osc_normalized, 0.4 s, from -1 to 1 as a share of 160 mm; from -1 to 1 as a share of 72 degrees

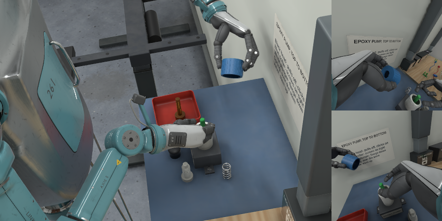R 405 6 136, 41 72 -55, 87 -50 -1, 15, tips 16 26 124, 17 68 125, 6 44 72. L 510 116 211, -28 -77 -57, -94 35 0, 45, tips 14 -16 124, 21 -76 125, 4 -76 125. Camera 337 -719 955, -1 70 -72, 98 -12 -13

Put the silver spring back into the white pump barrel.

[-0.010, -0.388, -0.041, -0.014, 0.000, 0.038, 0.59, 0.000, 0.000, 0.000, 0.000, 0.000, 0.000, -0.003, 0.000, 0.003, 0.000, 0.000, 0.000, 0.000, 0.000, 0.000, 0.38, 0.000, 0.000, 0.000, 0.000, 0.000, 0.000, 0.000, 0.000, 0.000]
